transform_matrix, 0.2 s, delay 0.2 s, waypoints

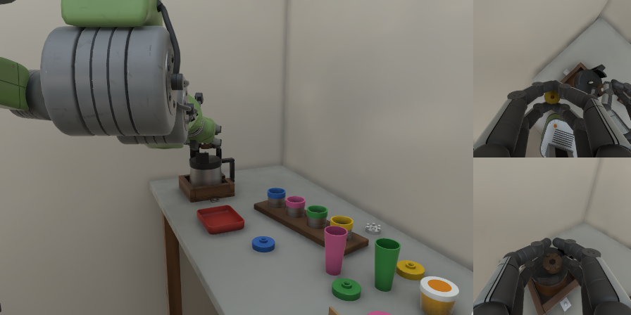R 589 182 1018, 79 45 -42, 49 -87 -1, 1, tips 18 -8 146, 18 9 146, -18 22 151, -18 -22 151. L 535 316 1087, 41 10 -91, 28 -96 2, 0, tips 19 4 146, 18 -2 145, -18 -4 146, -18 2 145. Base. Camera -177 -555 1258, 74 61 -27, 63 -77 0
right matrix: 0.368 0.495 0.788 0.589 0.197 -0.869 0.454 0.182 0.909 -0.011 -0.417 1.018; gripper: 0.001; thumb: 0.018 -0.008 0.146; index: 0.018 0.009 0.146; middle: -0.018 0.022 0.151; ring: -0.018 -0.022 0.151
left matrix: 0.868 0.280 0.410 0.535 0.261 -0.960 0.102 0.316 0.422 0.018 -0.906 1.087; gripper: 0.000; thumb: 0.019 0.004 0.146; index: 0.018 -0.002 0.145; middle: -0.018 -0.004 0.146; ring: -0.018 0.002 0.145
base: 0.000 0.000 0.000

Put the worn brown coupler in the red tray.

right matrix: 0.651 0.340 0.678 0.525 0.203 -0.939 0.277 0.098 0.731 -0.043 -0.681 1.021; thumb: 0.018 -0.009 0.146; index: 0.018 0.008 0.146; middle: -0.018 0.011 0.148; ring: -0.018 -0.012 0.148
left matrix: 0.868 0.284 0.407 0.535 0.264 -0.959 0.105 0.315 0.420 0.016 -0.907 1.088; thumb: 0.018 -0.010 0.138; index: 0.018 0.018 0.134; middle: -0.018 0.018 0.133; ring: -0.018 -0.019 0.132
base: -0.001 0.000 0.000
